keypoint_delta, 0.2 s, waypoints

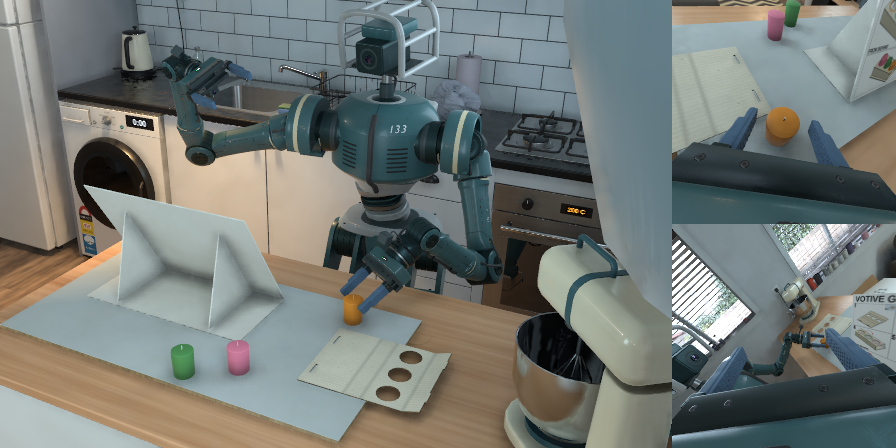R -249 426 1674, 72 11 -68, -65 43 -62, 110. L 49 805 1348, -72 58 -37, -46 1 89, 72. Base. Camera 869, 0 42 91, 100 -1 0

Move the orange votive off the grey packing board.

R500500500 L497502498500500500500500500 B500500500
